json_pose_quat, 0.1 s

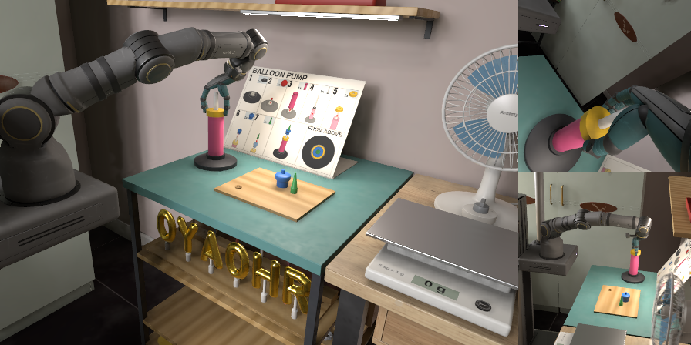R 544 -55 1047, 0 0 -100, -21 98 0, 52, tips 13 7 104, 17 72 106, 3 71 105. Base. Camera -267 -778 1300, 76 53 -38, 58 -81 5
{"arm": {"position": [0.544, -0.055, 1.047], "rotation": [0.001, -0.104, 0.995, 0.001], "gripper": 0.052, "thumb": [0.013, 0.007, 0.104], "index": [0.017, 0.072, 0.106], "middle": [0.003, 0.071, 0.105]}, "base": [0.000, 0.000, 0.000]}

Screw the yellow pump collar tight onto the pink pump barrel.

{"arm": {"rotation": [0.001, -0.083, 0.997, 0.001], "gripper": 0.051, "thumb": [0.013, 0.006, 0.105], "index": [0.017, 0.068, 0.106], "middle": [0.004, 0.071, 0.105]}}
